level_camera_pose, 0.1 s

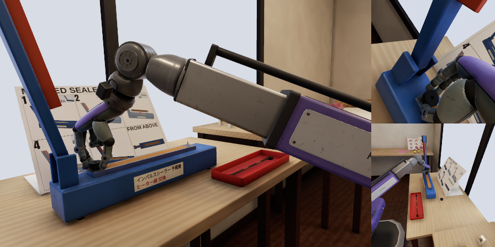R -196 142 485, 2 100 1, -95 1 33, 23, tips 15 29 121, 23 67 123, 6 67 122, -9 31 77, -18 32 70. Base. Camera 236, 0 13 99, 100 4 0
R451536371502600501405501533023t500500500i500500500m500500500r500500500l500500500 B500500500

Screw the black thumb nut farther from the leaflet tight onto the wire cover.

R451535372500600500401500486022t500499500i501497500m500497500r500500501l501500501
